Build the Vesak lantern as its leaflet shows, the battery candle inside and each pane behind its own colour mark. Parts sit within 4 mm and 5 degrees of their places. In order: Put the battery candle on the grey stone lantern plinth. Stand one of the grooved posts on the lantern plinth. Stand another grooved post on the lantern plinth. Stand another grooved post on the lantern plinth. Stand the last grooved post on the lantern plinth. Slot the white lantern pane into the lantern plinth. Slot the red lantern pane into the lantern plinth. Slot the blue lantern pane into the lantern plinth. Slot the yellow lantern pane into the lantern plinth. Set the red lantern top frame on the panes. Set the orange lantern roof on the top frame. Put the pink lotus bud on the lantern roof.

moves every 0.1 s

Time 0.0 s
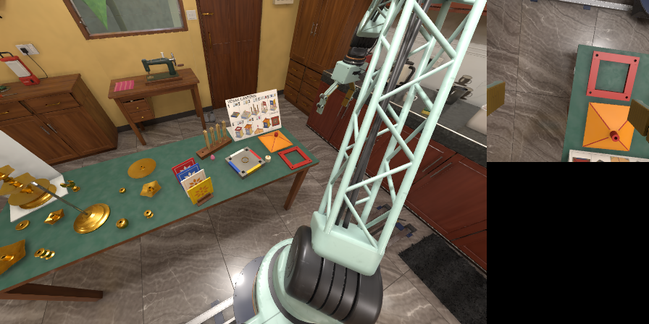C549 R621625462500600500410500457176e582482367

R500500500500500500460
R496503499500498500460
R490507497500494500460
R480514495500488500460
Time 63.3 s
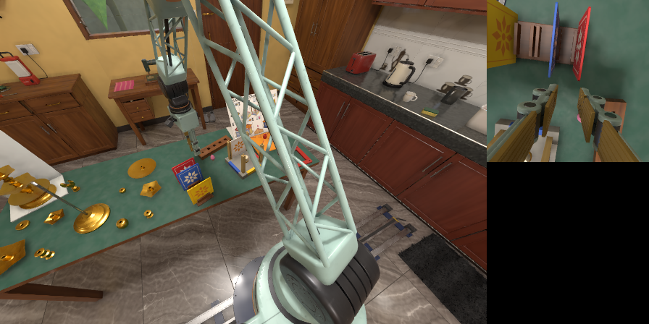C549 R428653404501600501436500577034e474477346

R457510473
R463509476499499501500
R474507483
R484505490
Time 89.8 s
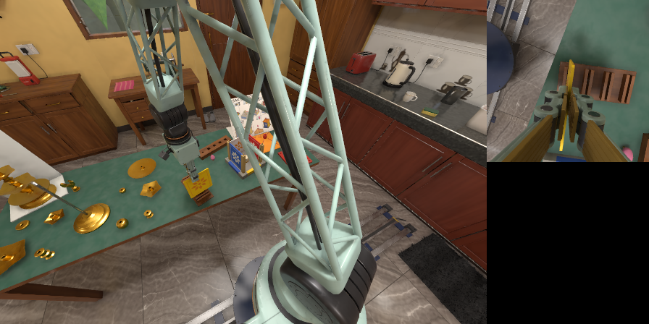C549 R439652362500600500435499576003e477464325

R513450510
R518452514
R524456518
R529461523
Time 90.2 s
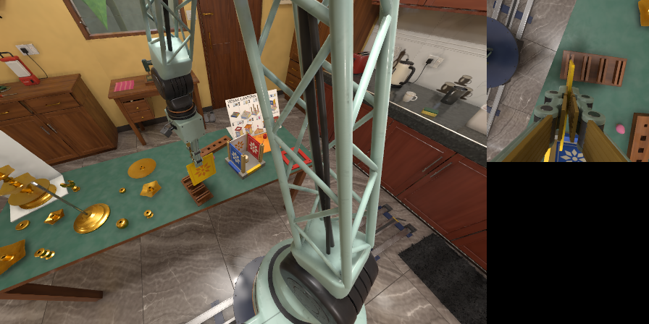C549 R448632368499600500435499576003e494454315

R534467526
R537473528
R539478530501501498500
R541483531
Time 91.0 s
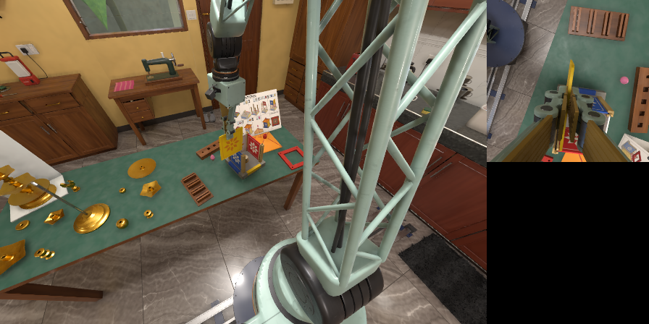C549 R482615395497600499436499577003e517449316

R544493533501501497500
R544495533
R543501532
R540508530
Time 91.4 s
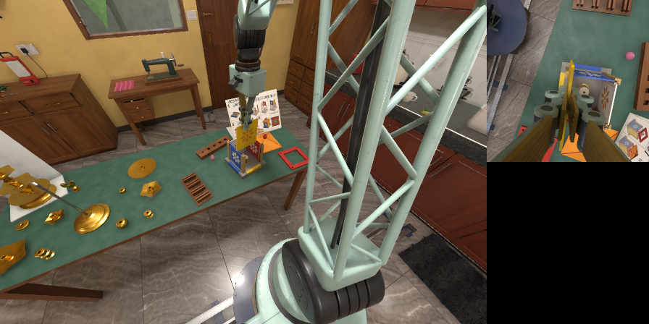C549 R500614409498600498437500577003e524451323

R530516523
R518521514502501498500
R508520506
R503514502
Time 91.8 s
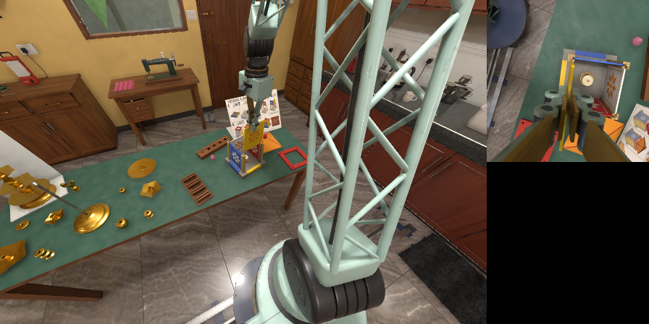C549 R507622414499600499438500578003e526454332

R500507500
R500503500
hold
hold
hold
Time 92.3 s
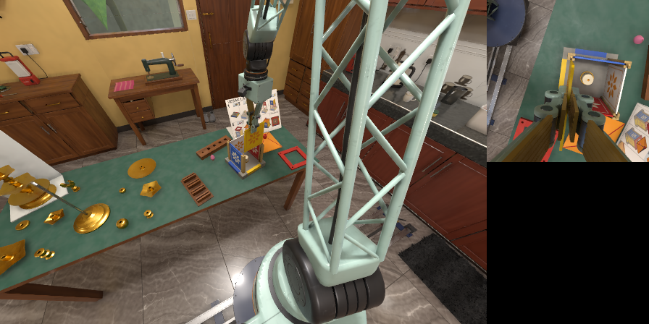C549 R507623414500600500438500578003e525455332

R499502500
R499505500
R499506501
R500505501
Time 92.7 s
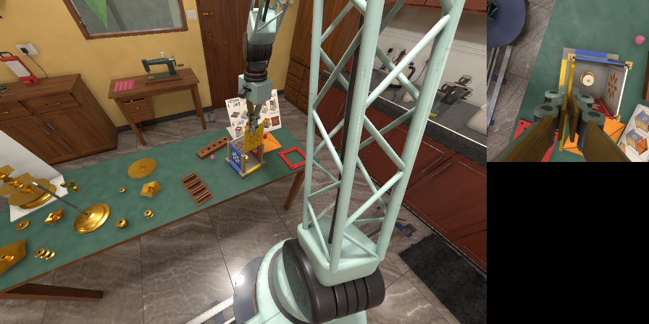C549 R507625414500600500438500578003e525455334

R500505500
R500506500
R500506500
R500506500
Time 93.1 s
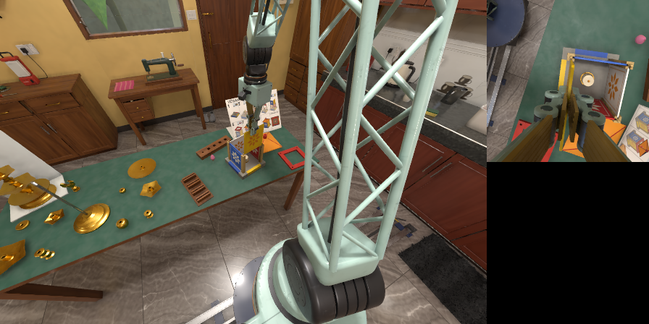C549 R507627414500600500438500578003e525456335

R500505500
R500504500
hold
hold
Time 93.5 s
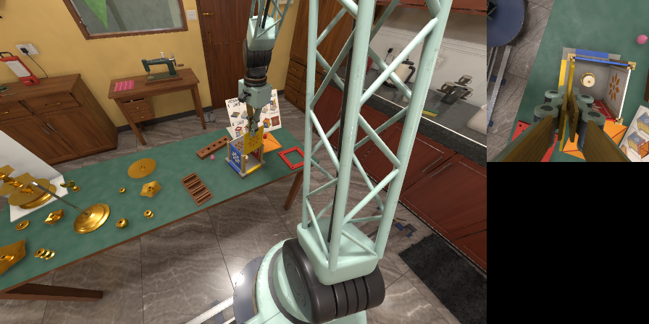C549 R507629414500600500438500578003e524457337

hold
R500507500
R500515500
R500527501
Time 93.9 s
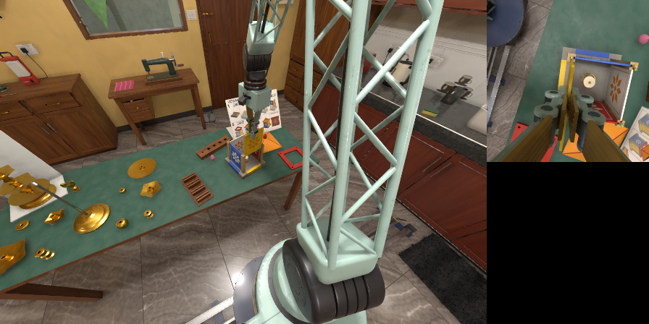C549 R507633414500600500438500578003e524458339

R500534499
R500540500
R500539500
R500539500
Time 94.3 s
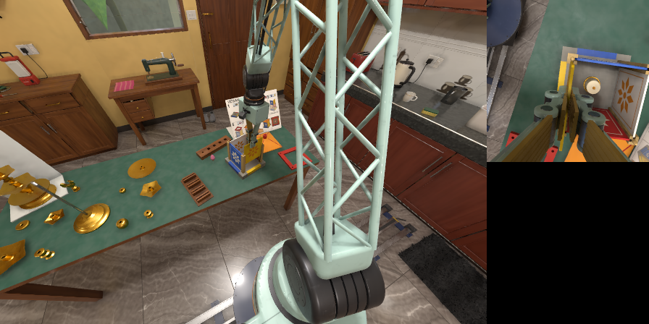C549 R507650414500600499438501578003e521465351

R500537500
R500530500
R500522499
R500514499
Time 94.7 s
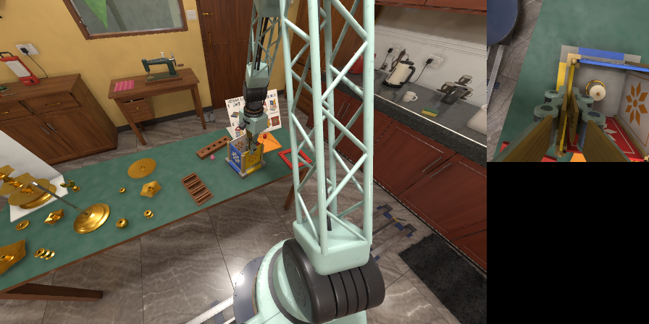C549 R507663414500600500438500578003e519473361

R500510500
R500505500
hold
hold
R500501500500500500524
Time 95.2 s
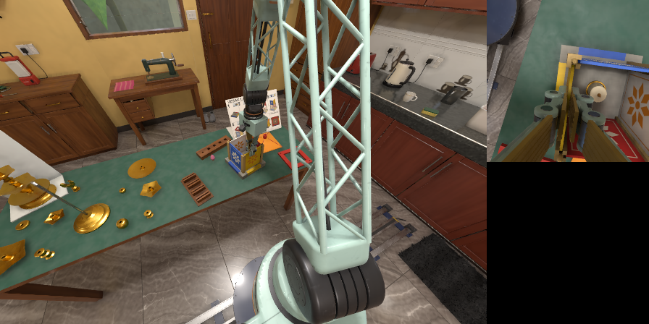C549 R507665414500600500438500578003e519474363

hold
hold
R500500500
hold
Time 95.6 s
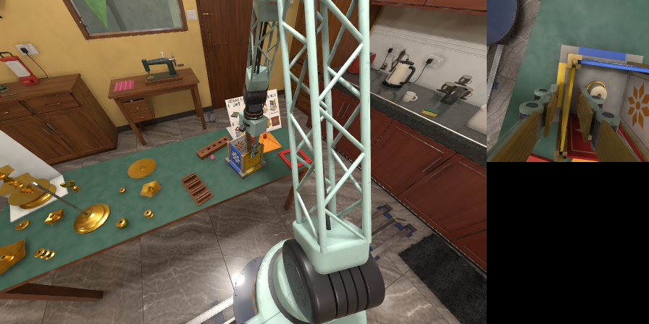C549 R507665414500600500438500578030e518474363

hold
hold
hold
R500492500
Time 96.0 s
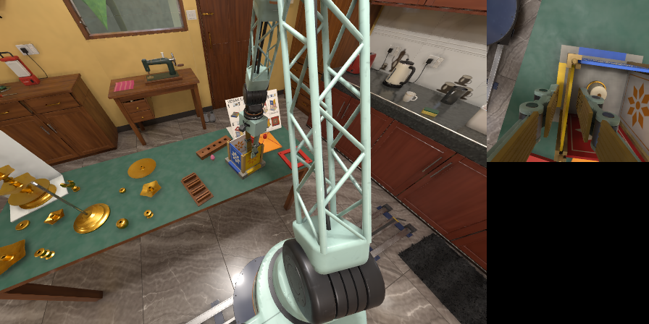C549 R507664414500600500438500578030e518474363

R500483500
R500468500
R501459501500500500540
R505458501499503500540
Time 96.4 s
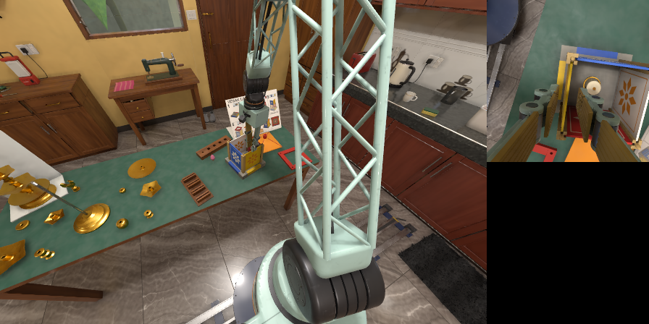C549 R507650414500600501438499578031e521467354

R512466504499508500540
R526480511499517500540
R539492514499526500540
R547503517499531500540
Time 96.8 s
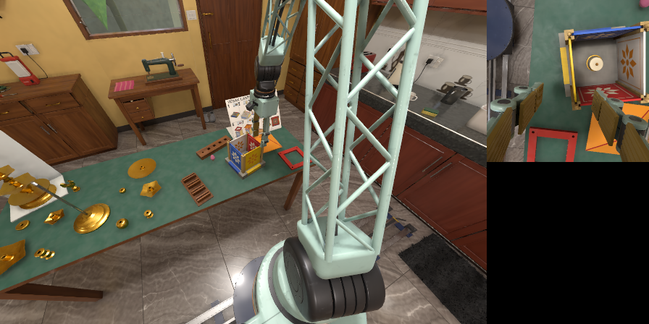C549 R520642419499600500464500593086e528463348

R549509518499532499540
R549511518500532499540
R548511519500532498540
R549510518501532498540
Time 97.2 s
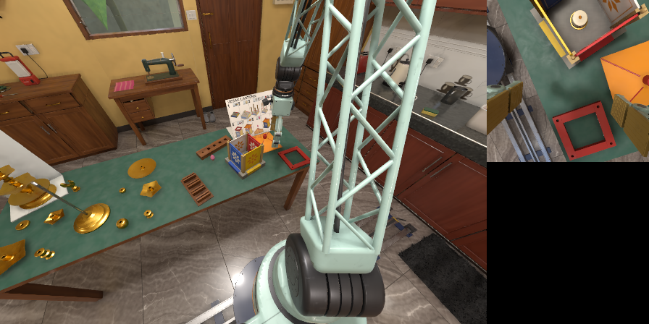C549 R541646427498600499511501599143e540467356

R549512518501532498540
R549512517500532498500
R548514518500531498500
R548517518501531497500
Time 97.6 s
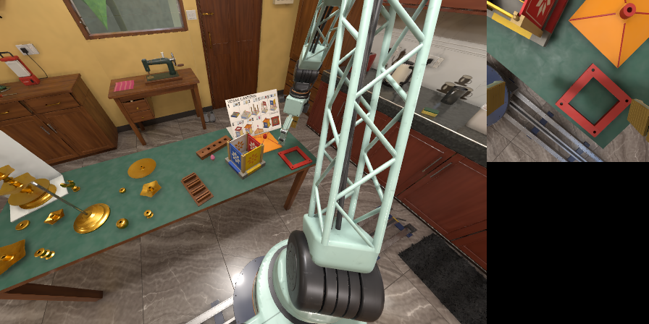C549 R561652435498600499556502583176e552473363

R547520517501530497500
R544525516501528498500
R540531515501526498500
R533539512501522498500
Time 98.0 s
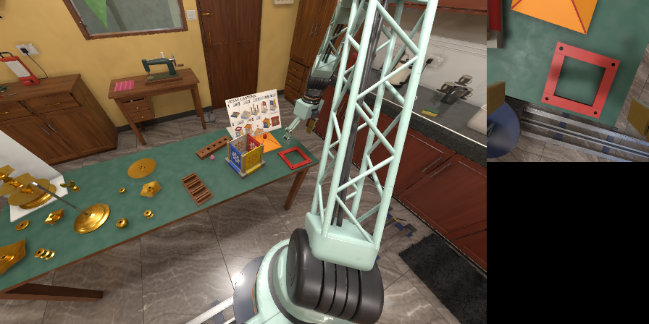C549 R579663442498600498585502553176e564483373

R524545509501516498500
R514550505502508498500
R505551502502503498500
R500548500
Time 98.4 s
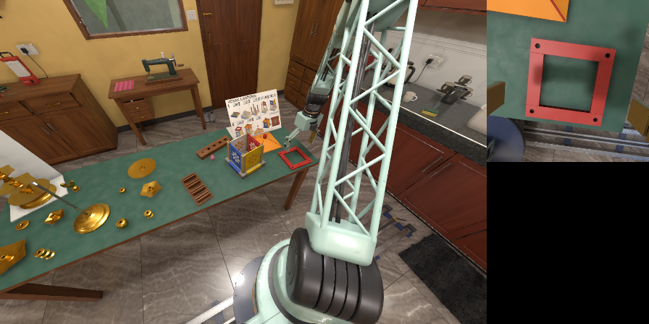C549 R585684444499600498590502543176e571497385

R499542500
R499530500
R499518500
R500508499
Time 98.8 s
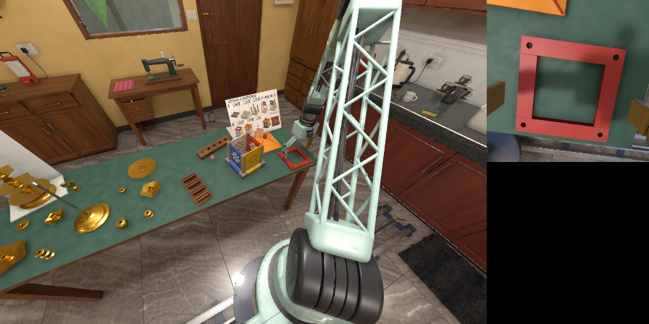C549 R584695444499600499590501543176e572506392

hold
hold
hold
R499506500
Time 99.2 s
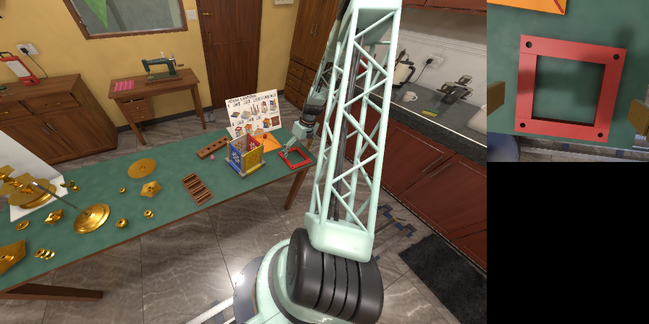C549 R584696444500600500590500543176e572506392

R499513500
R499521500
R500523500
R500520500
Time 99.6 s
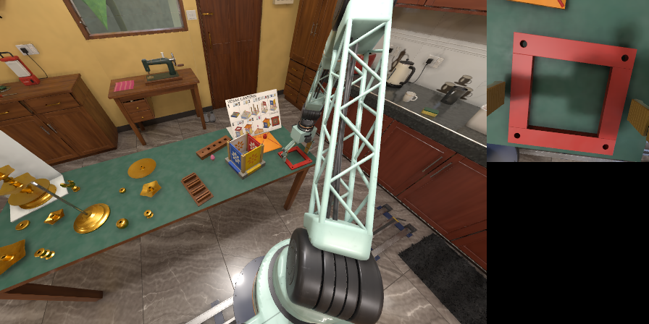C549 R584705444500600499590501543176e573512396

R500513500
R500506500
hold
hold
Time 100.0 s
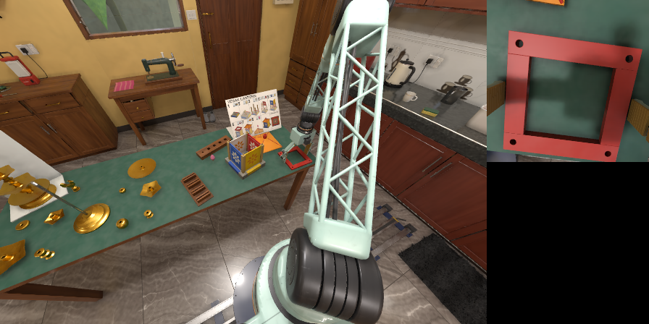C549 R584707444500600500590501543176e573515398

R500499500501500500460
R500500500500500500460
R500500500500500500460
R500500500500500500490
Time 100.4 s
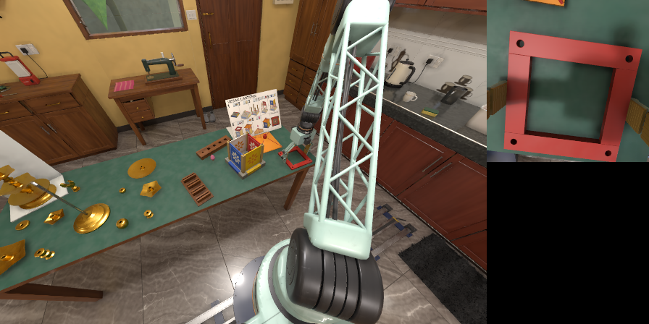C549 R584707444500600500590500543167e573514398

R500500500500500500490
R500500500500500500490
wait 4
R499493500
R499483500
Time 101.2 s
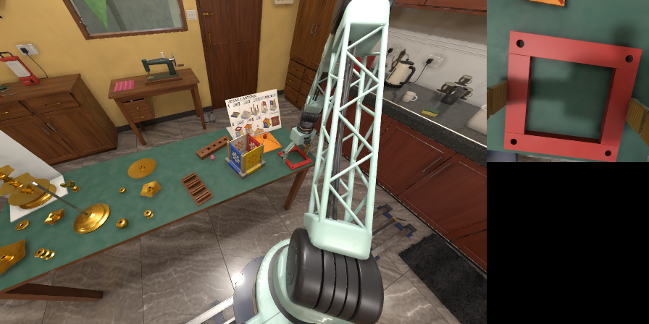C549 R584706444500600500590500543167e573513397

R498467499
R497455499
R493448499499499500500
R489448499
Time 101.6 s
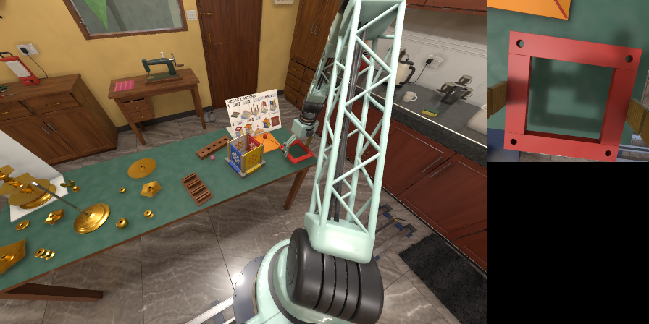C549 R582688444500600501590499543167e569500388

R483451498498499500500
R478452497498498500500
R472456496499497500500
R467459495499497501500
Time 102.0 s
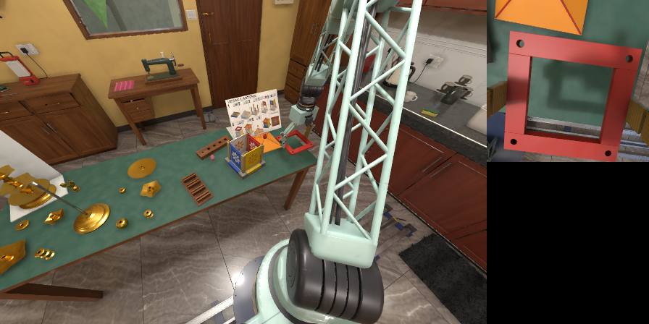C549 R573668442501600501589499546167e561485376

R462463495499497501500
R458468494498497501500
R454473493498497501500
R452478493499496501500
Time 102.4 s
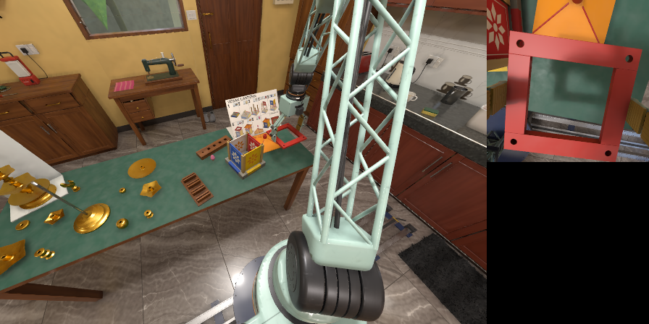C549 R556653439501600501587499550167e549475367

R450483493499496502500
R448486493499496502500
R448488492499496502500
R447488492499496502500
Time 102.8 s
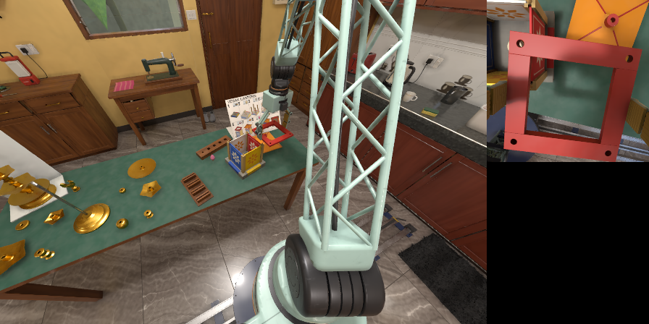C549 R534647436502600501584498555167e536471361

R447488493499496502500
R447489493499495502500
R448492492499496502500
R451495492500496502500
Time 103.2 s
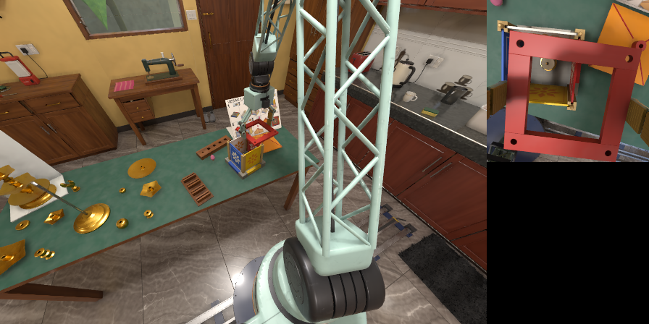C549 R512642432501600500580499560167e524468356

R460502494500497502500
R471508496499498502500
R484512499499499502500
R495511500
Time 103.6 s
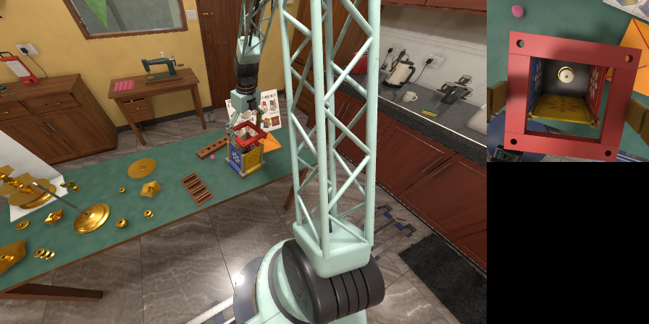C549 R499645430501600500578499562167e517470356

R500507500
hold
hold
hold
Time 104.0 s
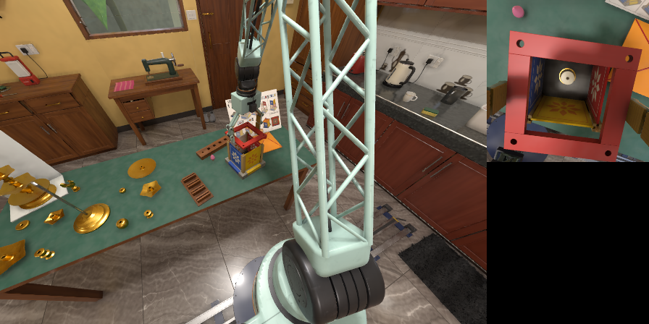C549 R499646430500600500578500562167e517470358

R499505499
R499512499
R499519499
R499522500
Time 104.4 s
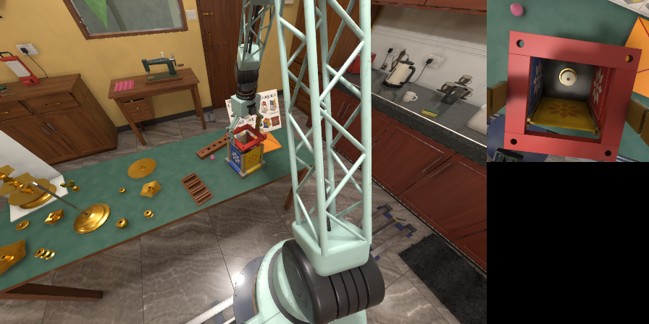C549 R498651430500600500578500563167e516473361

R500520500
R500516500
R500511499
R500509500
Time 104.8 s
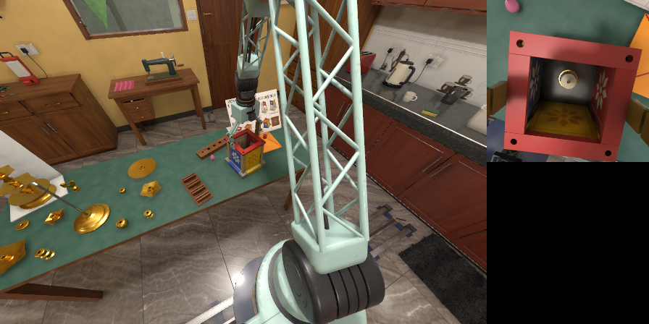C549 R498659430500600500578500563167e515477365

R500506500
R500505500
hold
hold
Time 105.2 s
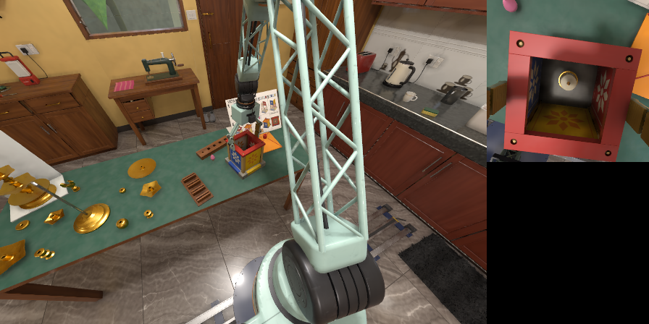C549 R498661430500600500578500563167e514478367

hold
hold
R500500500500500500510
hold
hold
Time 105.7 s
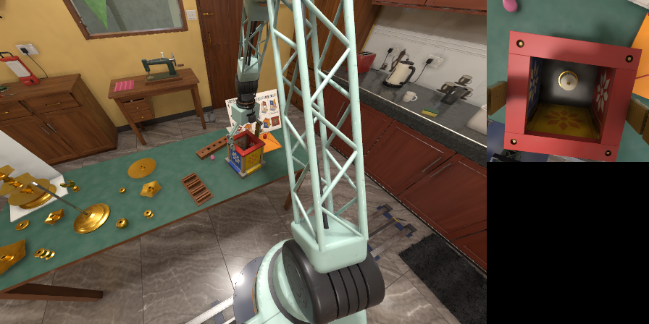C549 R498661430500600500578500563175e514478367

hold
hold
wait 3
R500493500
R500483500500500500460
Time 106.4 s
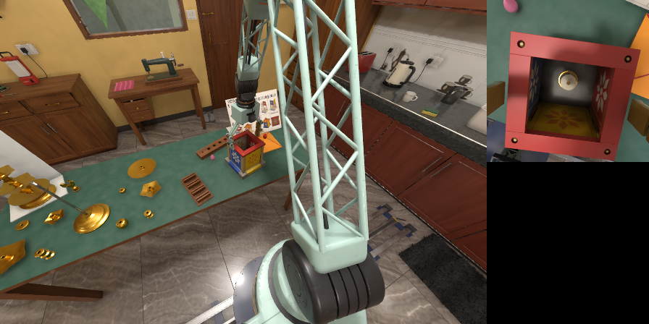C549 R498659430500600500578500563176e515477366

R500468499500500500460
R501459501500499500460
R506459507500499500460
R512467516499499500460
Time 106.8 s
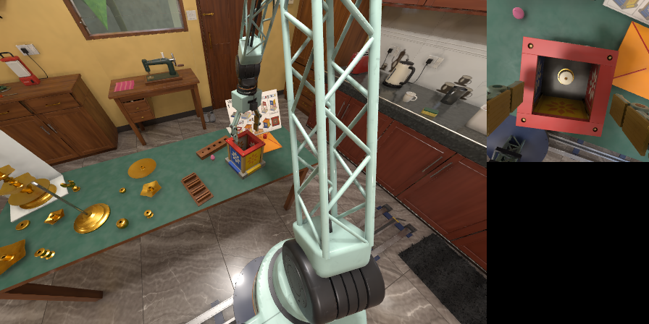C549 R500642432500600501577500563126e518469356

R520481529499498500460
R527493538499497499460
R531504542499497499460
R531510543500497500466
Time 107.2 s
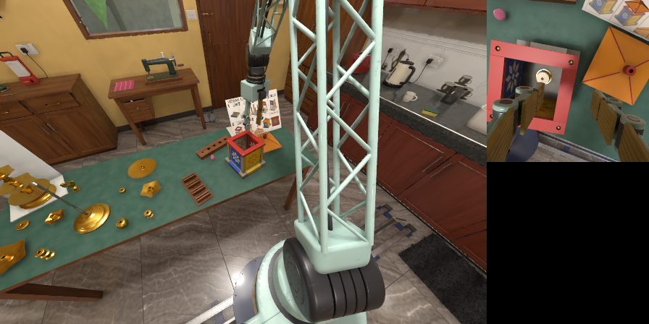C549 R511640448500600499574501567068e524473362

R531513542501497500500
R531514542502497499500
R530515542502497499500
R530517541502497499500
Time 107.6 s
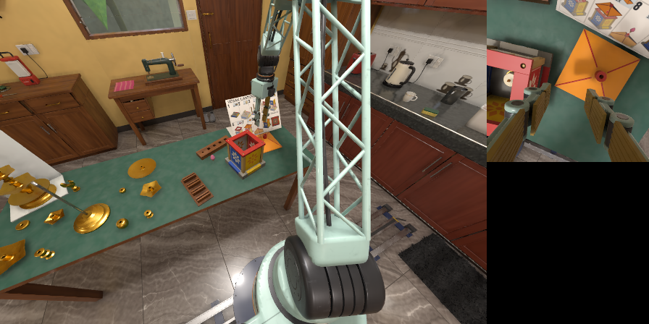C549 R524645466499600498571502570056e531483375

R529522539502497499500
R527528536502497499500
R521537528502497499500
R514544519
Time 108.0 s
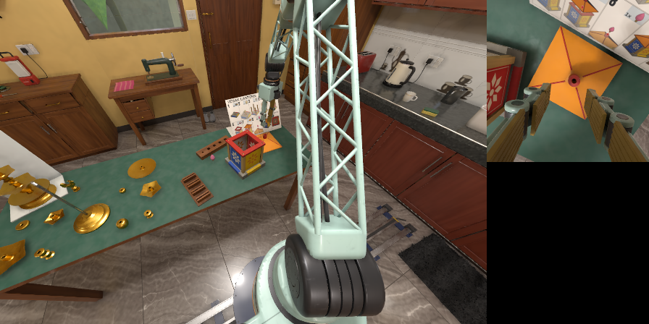C549 R533659479499600497568502573056e536497389

R507545510
R502541503
R501530500
R500518499
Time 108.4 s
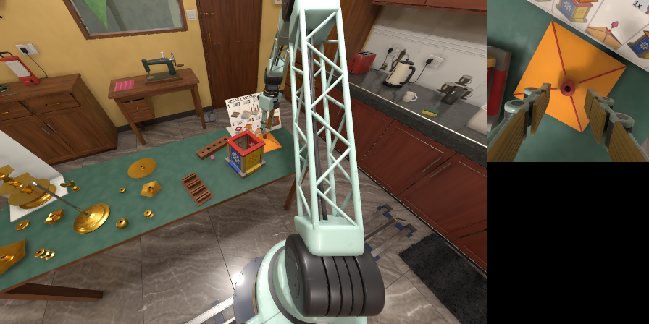C549 R535674481500600499568501573056e537507397

R500508500
hold
hold
hold
